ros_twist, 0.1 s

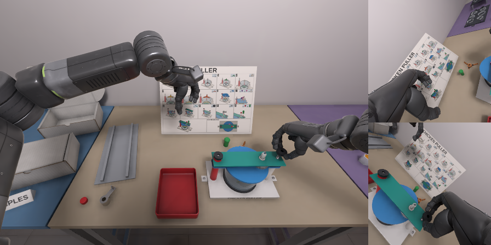R 407 -267 169, 5 2 -100, 94 33 6, 22, tips 15 29 124, 24 66 125, 6 65 125, -10 43 56, -22 42 51. L 518 34 245, 5 -2 -100, -86 50 -5, 63, tips 15 -8 124, 24 -85 125, 7 -86 125, -10 -41 66, -22 -39 60. Base. Camera 86 5 546, 75 6 -66, 8 -100 0

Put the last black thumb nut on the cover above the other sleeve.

right_twist: {linear: {x: -0.003, y: 0.008, z: -0.023}, angular: {x: 0.00, y: 0.00, z: 0.00}}
right_gripper: {position: 0.006}
right_thumb: {thumb_x: 0.000, thumb_y: 0.000, thumb_z: 0.000}
right_index: {index_x: 0.000, index_y: 0.000, index_z: 0.000}
right_middle: {middle_x: 0.000, middle_y: 0.000, middle_z: 0.000}
right_ring: {ring_x: 0.000, ring_y: 0.000, ring_z: 0.000}
right_little: {little_x: 0.000, little_y: 0.000, little_z: 0.000}
left_twist: {linear: {x: 0.000, y: 0.000, z: 0.000}, angular: {x: 0.00, y: 0.00, z: 0.00}}
left_gripper: {position: 0.063}
left_thumb: {thumb_x: 0.000, thumb_y: 0.000, thumb_z: 0.000}
left_index: {index_x: 0.000, index_y: 0.000, index_z: 0.000}
left_middle: {middle_x: 0.000, middle_y: 0.000, middle_z: 0.000}
left_ring: {ring_x: 0.000, ring_y: 0.000, ring_z: 0.000}
left_little: {little_x: 0.000, little_y: 0.000, little_z: 0.000}
cmd_vel: {linear: {x: 0.000, y: 0.000}, angular: {z: 0.00}}
